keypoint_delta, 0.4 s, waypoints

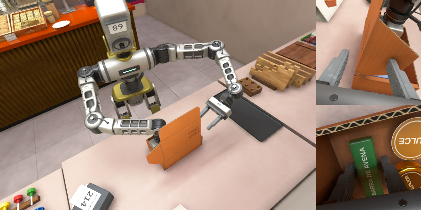R -66 814 446, 0 100 0, 84 0 54, 40. L 140 661 496, -76 44 -49, -54 1 84, 61. Base. Camera 829, -8 72 69, 99 12 0

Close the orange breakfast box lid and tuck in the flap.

R499519499500500503500500503 L472498472499499500499500500 B500500500
